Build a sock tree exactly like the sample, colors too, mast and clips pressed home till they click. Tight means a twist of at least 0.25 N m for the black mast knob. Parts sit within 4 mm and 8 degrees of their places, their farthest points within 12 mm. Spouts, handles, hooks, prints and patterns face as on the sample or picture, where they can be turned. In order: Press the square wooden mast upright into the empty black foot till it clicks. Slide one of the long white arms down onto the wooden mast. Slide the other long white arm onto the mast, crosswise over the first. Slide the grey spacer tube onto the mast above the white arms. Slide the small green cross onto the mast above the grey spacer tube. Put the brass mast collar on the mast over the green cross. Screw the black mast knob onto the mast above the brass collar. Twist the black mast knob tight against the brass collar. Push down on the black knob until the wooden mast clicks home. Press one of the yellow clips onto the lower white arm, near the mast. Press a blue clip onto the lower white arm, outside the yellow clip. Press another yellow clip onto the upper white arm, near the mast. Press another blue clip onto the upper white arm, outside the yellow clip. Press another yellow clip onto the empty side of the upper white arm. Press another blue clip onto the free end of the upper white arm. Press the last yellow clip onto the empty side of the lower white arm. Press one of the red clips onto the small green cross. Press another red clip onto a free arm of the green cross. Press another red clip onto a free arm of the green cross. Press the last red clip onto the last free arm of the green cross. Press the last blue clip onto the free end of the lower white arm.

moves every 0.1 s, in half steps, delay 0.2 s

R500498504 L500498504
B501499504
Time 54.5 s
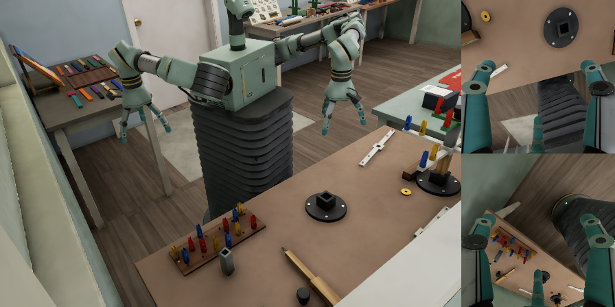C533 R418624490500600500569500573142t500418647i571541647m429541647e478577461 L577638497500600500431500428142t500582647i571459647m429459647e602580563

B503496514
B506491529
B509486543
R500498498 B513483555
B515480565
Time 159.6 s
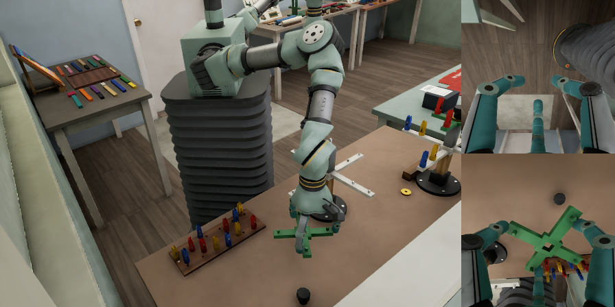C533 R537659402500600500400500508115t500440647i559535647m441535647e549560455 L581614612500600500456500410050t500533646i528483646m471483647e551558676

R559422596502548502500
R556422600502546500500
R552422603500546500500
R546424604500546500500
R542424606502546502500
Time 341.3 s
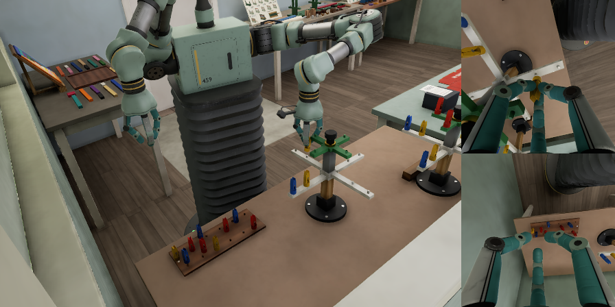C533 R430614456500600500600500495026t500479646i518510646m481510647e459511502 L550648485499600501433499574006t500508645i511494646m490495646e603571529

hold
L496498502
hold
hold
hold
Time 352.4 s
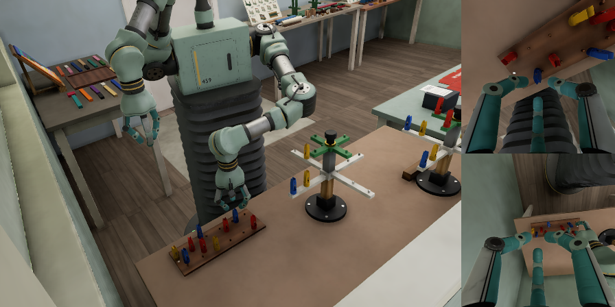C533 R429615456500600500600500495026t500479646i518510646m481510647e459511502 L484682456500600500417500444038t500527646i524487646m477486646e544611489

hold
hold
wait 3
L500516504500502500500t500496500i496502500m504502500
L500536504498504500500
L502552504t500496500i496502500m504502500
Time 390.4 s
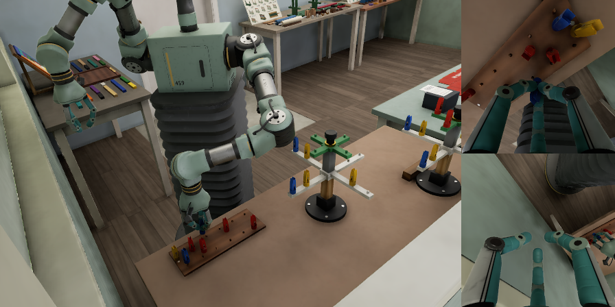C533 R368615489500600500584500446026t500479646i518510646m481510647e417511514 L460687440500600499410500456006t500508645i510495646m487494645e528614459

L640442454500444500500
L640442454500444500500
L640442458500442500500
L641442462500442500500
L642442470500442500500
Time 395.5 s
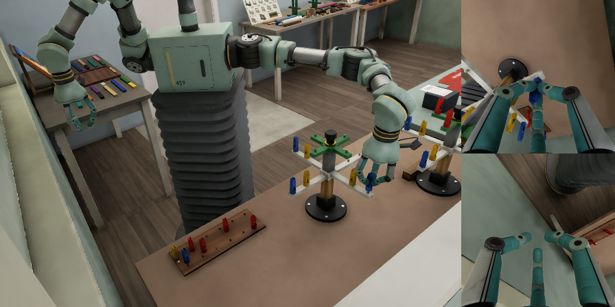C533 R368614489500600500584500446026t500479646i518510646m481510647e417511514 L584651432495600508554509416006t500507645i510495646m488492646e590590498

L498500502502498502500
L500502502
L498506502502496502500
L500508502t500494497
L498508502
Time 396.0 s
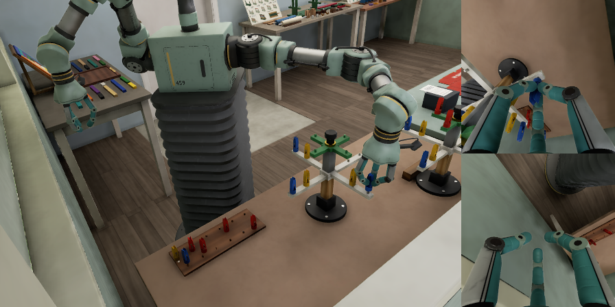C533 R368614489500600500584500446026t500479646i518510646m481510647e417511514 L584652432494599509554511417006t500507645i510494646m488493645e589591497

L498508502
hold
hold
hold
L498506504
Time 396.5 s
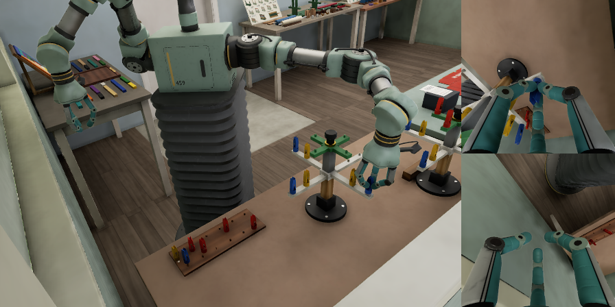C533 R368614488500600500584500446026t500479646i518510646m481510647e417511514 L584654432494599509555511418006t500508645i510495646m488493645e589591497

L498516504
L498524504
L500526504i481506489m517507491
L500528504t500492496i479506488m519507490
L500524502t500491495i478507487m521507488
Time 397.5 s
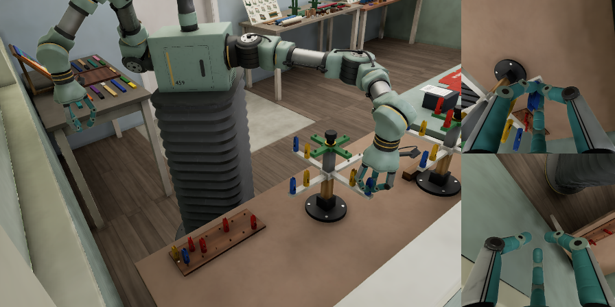C533 R368614489500600500584500446026t500479646i518510646m481510647e417511514 L584657431493599508555510417003t500505644i509496644m487495644e589593497

hold
L499522506
L499530506
L499534506
L499534506
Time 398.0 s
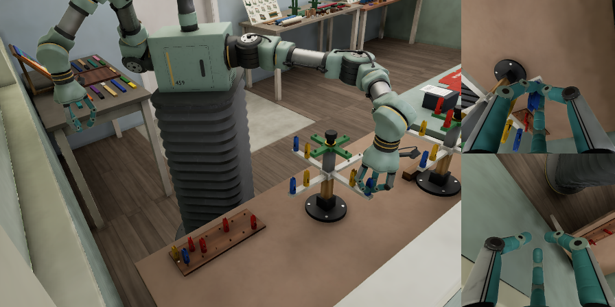C533 R368614489500600500584500446026t500479646i518510646m481510647e417511514 L585658431493599508555511417003t500505643i509497644m487496644e589593497

L499534506
hold
hold
L498526504
L498516504
L498508504
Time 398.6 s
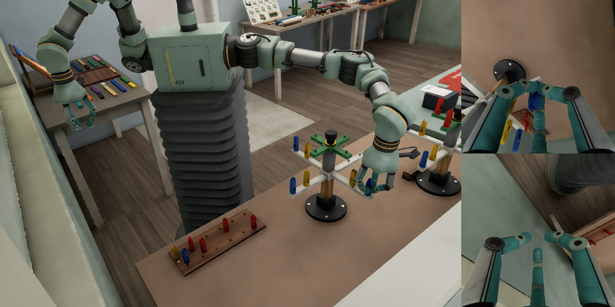C533 R368615489500600500584500446026t500479646i518510646m481510647e417511513 L584658431493599508556510418003t500506643i509497643m487496643e588594497

L497500506
L497492506
L497486506
L496484504
L496486504t500491495i484508490m517506491
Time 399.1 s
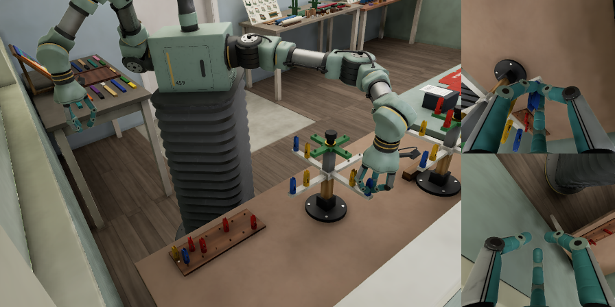C533 R369614488500600500584500446026t500479646i518510646m481510647e417511514 L584658431493599509555511417003t500505643i509497644m487496644e589593497

Lt500489494i482509488m519507489
Lt500488493i480509487m520508488
hold
Lt500491495i485507491m515506492
Lt500497498i495502497m505502497
L496488504t500501500i501500500m499500500
L498488504t500502500i502499500m498499500
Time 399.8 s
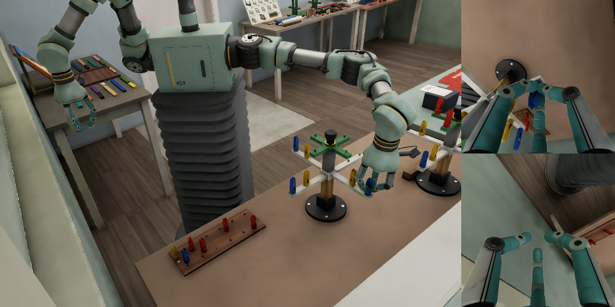C533 R368614488500600500584500446026t500479646i518510646m481510647e417511514 L584657432494599509555511417004t500506644i509497645m487496645e589593497

L498486504t500503500i502498500m498498500
L498476504t500504500i503497500m497497500
L496462502t500516501i511492501m490492501
L486448498500496500500t500516501i511492501m491492501
L467442494502488500500t500512501i509493501m495494501
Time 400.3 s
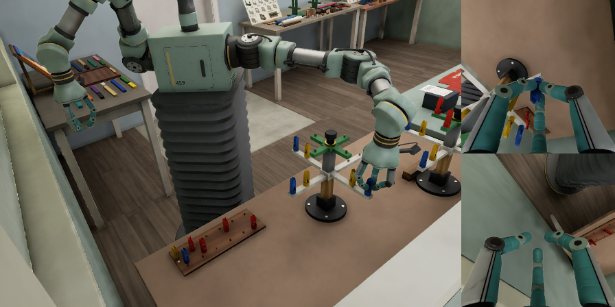C533 R368614489500600500584500446026t500479646i518510646m481510647e417511514 L584653432494599509555511417017t500514645i514494646m482493645e589591497

L436454483502478498500
L407472474502470496500
L381496465502464496500t500501500
L373512464502460496500i500499500
L369522464502458496500
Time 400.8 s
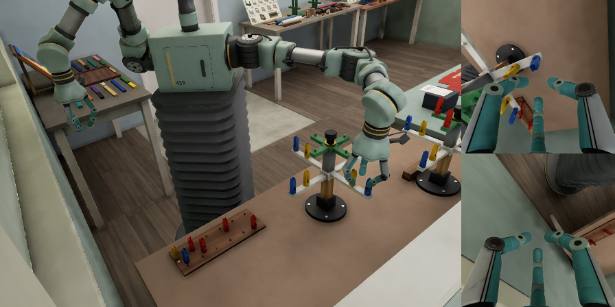C533 R368614489500600500584500446026t500479646i518510646m481510647e417511514 L570645427494599509568511427037t500526646i523487647m476487646e585590492

L369526466499458494500
L370530468497456494500
L370530470497456494500
L368532475497456494500
L369532477497458494500
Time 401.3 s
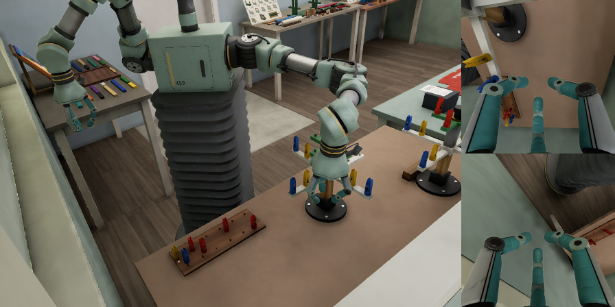C533 R368614488500600500584500446026t500479646i518510646m481510647e417511514 L546651419495600507586508450038t500527646i523486647m477487646e577595482

L367532483495458494500
L366530487496458496500
L364530493496456496500
L365530497496456496500
L365532503496456496500e409530462
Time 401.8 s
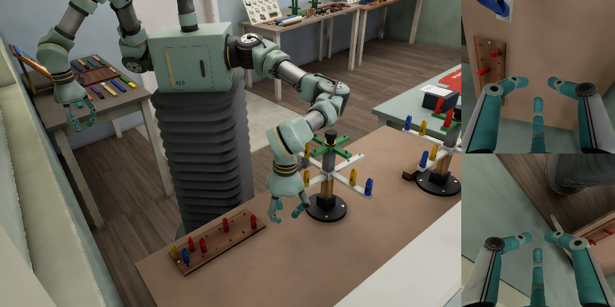C533 R368614488500600500584500446026t500479646i518510646m481510647e417511514 L514659414498600504598503482038t500527646i523486647m477487646e558604468

L366532507496458496500e405526464
L366532511496458496500e404518467
L365532515496458496500e400516471
L367532519498456498500e399514475
L368532521498456500500e395512480
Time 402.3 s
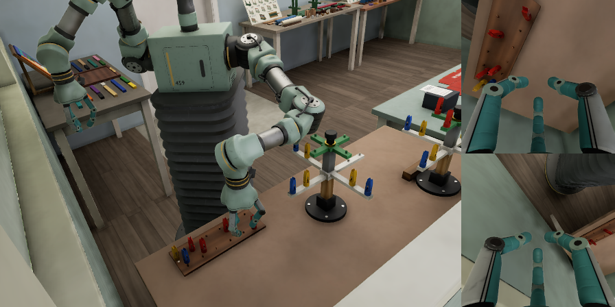C533 R368614488500600500584500446026t500479646i518510646m481510647e417511514 L489666414500600501599500511038t500527646i523486647m477487646e543609462

L368534523498456500500e390514484
L368534525498458500500
L370534525500458500500
L374534524500460502500
L386532523500464502500
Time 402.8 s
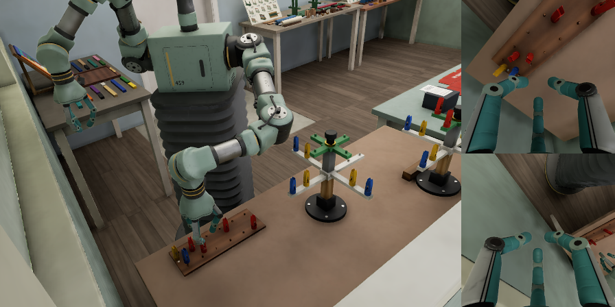C533 R368615489500600500584500446026t500479646i518510646m481510647e417511514 L457675418501600500590499544038t500527646i523486647m477487646e515613457

L405530519498470500500
L437524513498478500500
L465522508498486500500
L487514506
hold
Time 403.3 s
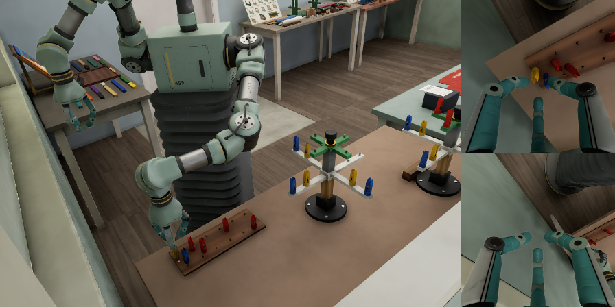C533 R368615489500600500584500446026t500479646i518510646m481510647e417511514 L439681421501600500579500562038t500527646i523486647m477487646e498617459

hold
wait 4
L504496502
hold
hold
hold
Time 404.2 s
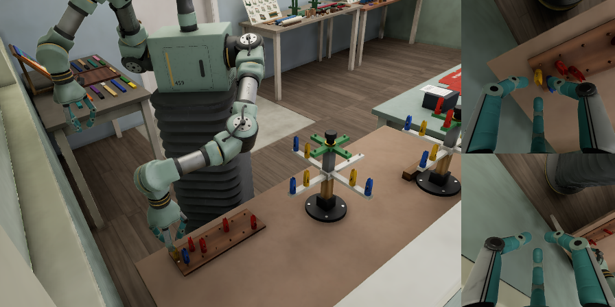C533 R368615489500600500584500446026t500479646i518510646m481510647e417511514 L437683421500600500578500563038t500527646i523486647m477487646e496619460

L502498502
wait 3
L502516504t500497500i496502500m503501500
L502536502t500496500i495503500m504502500
L500550502
L500548502t500496500i495503499m504502500
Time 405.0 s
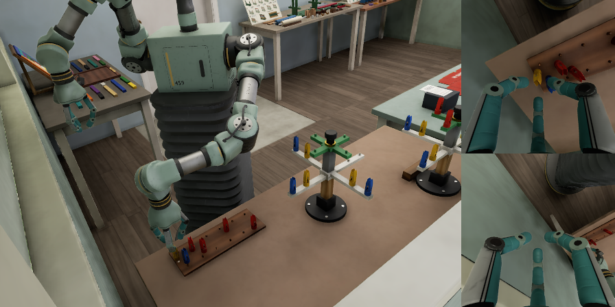C533 R368615489500600500584500446026t500479646i518510646m481510647e417511514 L438684421500600500578500563035t500525646i522487647m478487646e497619460

L500538502t500496500i495503500m504502500
L502526504500498500500t500496500m504502500
L502512502t500496500i496502500m504502500
Lt500496500i495503500m504502500
L500498502t500496500m504502500
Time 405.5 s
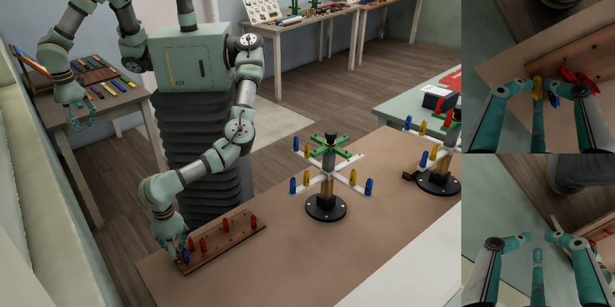C533 R368615489500600500584500446026t500479646i518510646m481510647e417511514 L438693421500600500577500563021t500519646i515491647m483490646e494624463

Lt500496500i496503500m504502500
Lt500496501i499501500m500501500
Lt500496501m499500500
Lt500497498i494503496m506503497
Lt500492495i485508492m515508492
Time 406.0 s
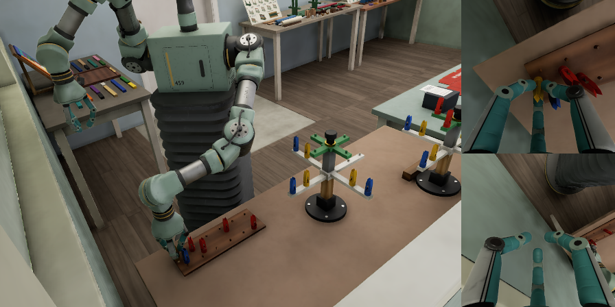C533 R368615489500600500584500446026t500479646i518510646m481510647e417511514 L438694420500600500577500564013t500514647i512494647m486492647e494624463

Lt500487491i479512486m522512486
Lt500486492i478511486m522512486
Li479509486m522510486
Lt500488493
hold
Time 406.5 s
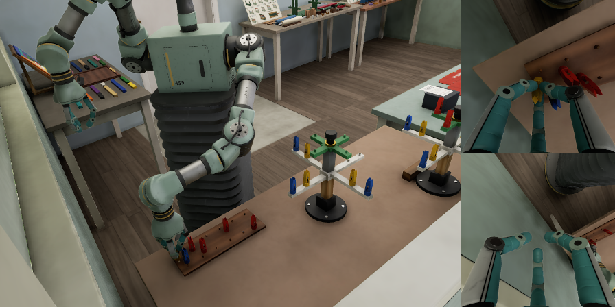C533 R368615489500600500584500446026t500479646i518510646m481510647e417511514 L438694421500600500577500564007t500511645i510496646m488494646e493624463

L502492504i478509486
L502466504
L504432504
L511392507
L522370514500502500500
L537360526i478508486m522509486
L554364536
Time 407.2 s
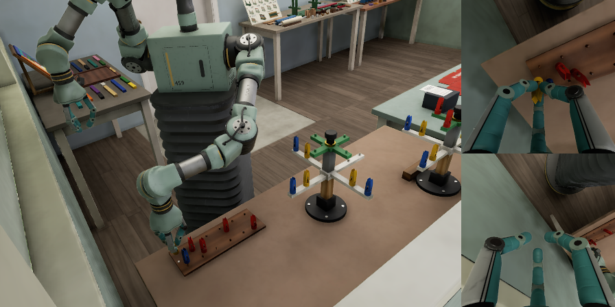C533 R368615488500600500584500446026t500479646i518510646m481510647e417511514 L438685421500600500577500564007t500510645i509496646m488494646e497620460

L574376550502502500500
L591390560502504500500
L607408573
L617424577
L624438583502502500500i477507486m523509486
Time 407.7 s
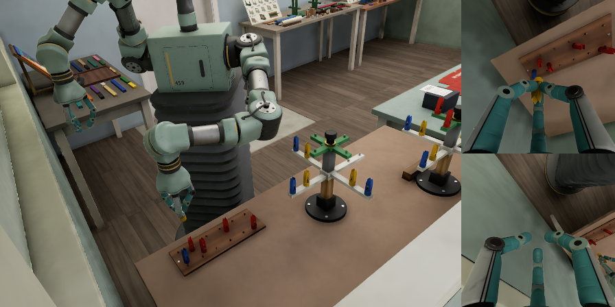C533 R368615489500600500584500446026t500479646i518510646m481510647e417511514 L452655430500600499579501562007t500510645i509496646m488494646e521604455

L626446582502502500500
L628450582
L628452580502502500500
L631452576
L633450572502504500500
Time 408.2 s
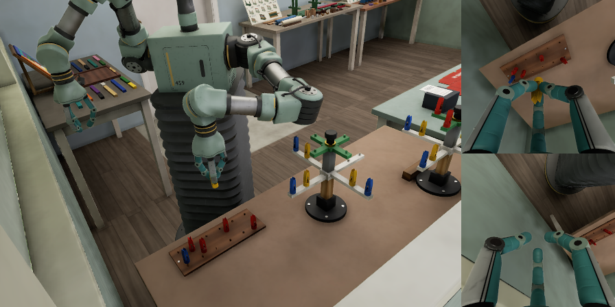C533 R368614489500600500584500446026t500479646i518510646m481510647e417511514 L476643446500600499579501561007t500510644i509496646m488494646e543599460

L634450567
L636450563502504498500
L637450559
L639450555
L640450549500502500500
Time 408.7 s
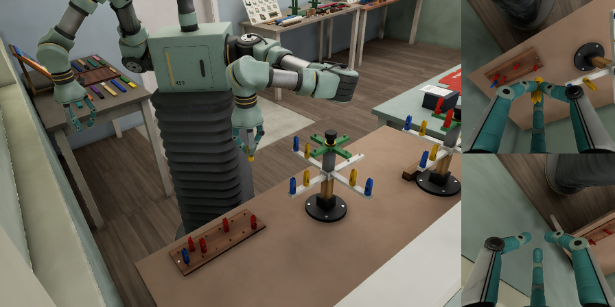C533 R368614489500600500584500446026t500479646i518510646m481510647e417511514 L504633461499600500581501559007t500510644i509496646m488494646e571593476

L642448544t500490494i476506485m524509485
L643448538500504500500
L643448534i477506486m523508486
L644450530
L644452528502502498500
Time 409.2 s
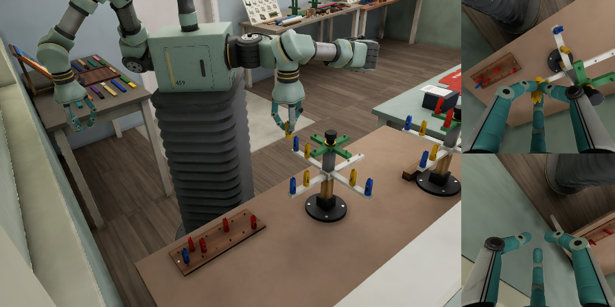C533 R368614489500600500584500446026t500479646i518510646m481510647e417511514 L535623472499600500582501558007t500510644i509495646m488494646e593585505

L642462526
L635476523500504498500
L621502519
L604528514
L582564509500502498500
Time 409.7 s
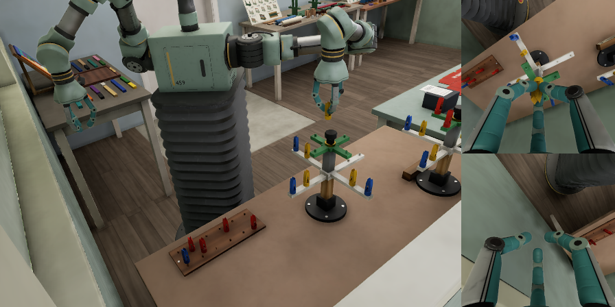C533 R368614489500600500584500446026t500479646i518510646m481510647e417511514 L566614478499600500583501556007t500510644i509495646m488493646e601581533

L561594503500502498500t500491496m524508486e502516540
L536622498e503528528
L518634496500502498500
L501628494
L491612495
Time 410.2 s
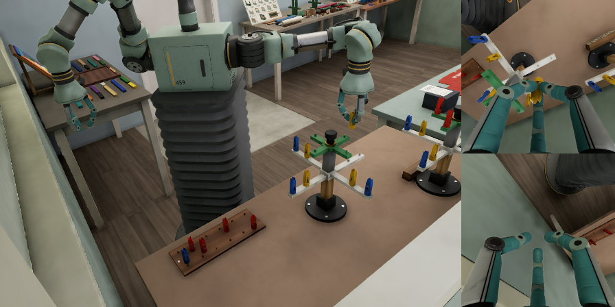C533 R368614489500600500584500446026t500479646i518510646m481510647e417511513 L584629479500600500584500555007t500510645i509495646m488493646e602583546

L490582497
L490554499
L494526501
hold
L498500502
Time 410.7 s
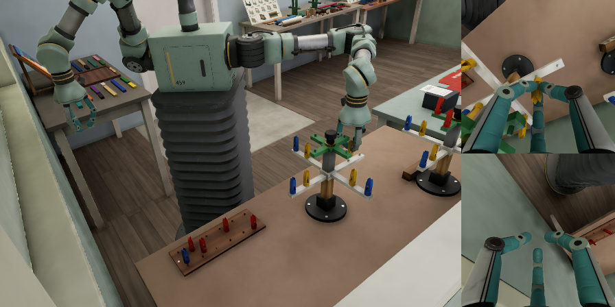C533 R368614488500600500584500446026t500479646i518510646m481510647e417511513 L584652478500600501584500554007t500510645i509495646m488493646e602586545

hold
Li476505486m525508485
hold
L498496502
L496496502
hold
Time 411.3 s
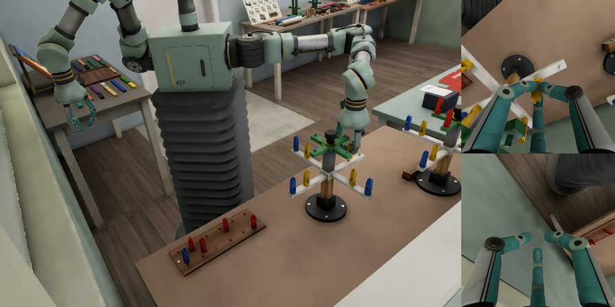C533 R368614489500600500584500446026t500479646i518510646m481510647e417511513 L583654477500600500584500554007t500510645i509495646m488493646e602586545

hold
L496496502
Lt500492496
hold
hold
Lm525508485
Lt500493496
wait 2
L500500502496502504500
L500502502495504507500i475505485
L502502504495504509500
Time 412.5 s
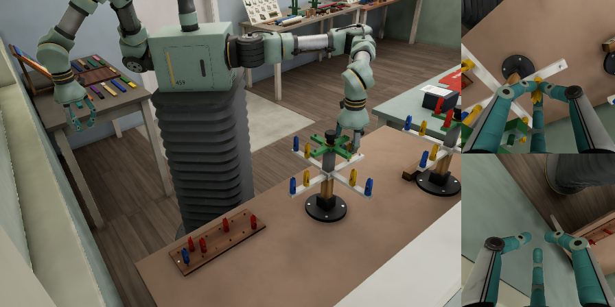C533 R368614488500600500584500446026t500479646i518510646m481510647e417511513 L583653477500600500584500554007t500510645i509495646m488493646e602586545

L502502504495504509500
L500502504
L500504504
L498504502
L498504502m525507484
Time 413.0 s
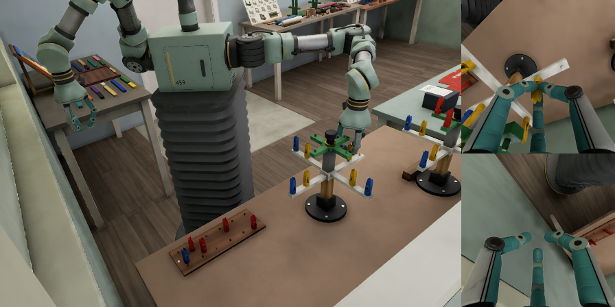C533 R368614489500600500584500446026t500479646i518510646m481510647e417511513 L583655478494600497585506552007t500510645i509495646m488493646e602586547

L498506502
L498506502
hold
Lt499494497
hold
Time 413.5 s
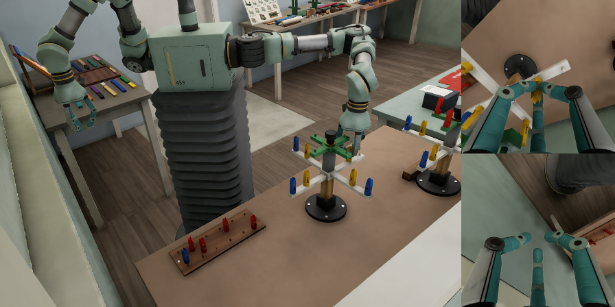C533 R368614488500600500584500446026t500479646i518510646m481510647e417511513 L583657478494600497585506552007t500510645i509495646m488493646e602587547

hold
L498506504
L496516504
L496524504e500508498
L497528506m525507485e500512496
L498530504t500488493i479512486m520512487
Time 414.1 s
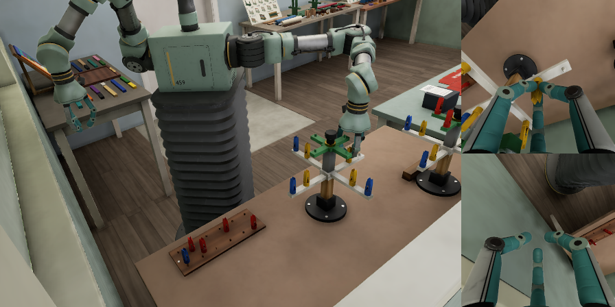C533 R368614489500600500584500446026t500479646i518510646m481510647e417511513 L583658478494600497585507552007t500510645i509495646m488493645e602587547

L498524502i479511486
L498516502t500490494
Li480509487
Lm520509489
hold
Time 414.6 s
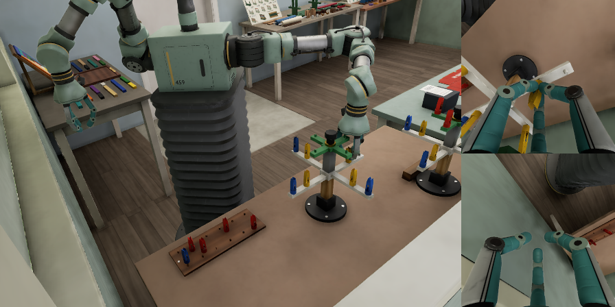C533 R368614489500600500584500446026t500479646i518510646m481510647e417511513 L583660478494600496585507552005t500509644i509498645m488496644e602588547

hold
L500520504
L500526504
L498528504
L498528504
L498528504
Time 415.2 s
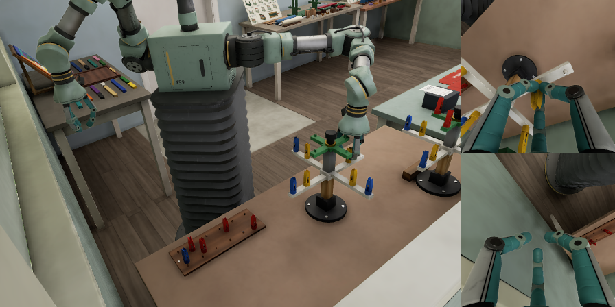C533 R368614489500600500584500446026t500479646i518510646m481510647e417511513 L583661478494600496585507552005t500510644i509499644m488497644e602588547

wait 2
L498518504
L500508504
L500498502
L500490502
L498488502
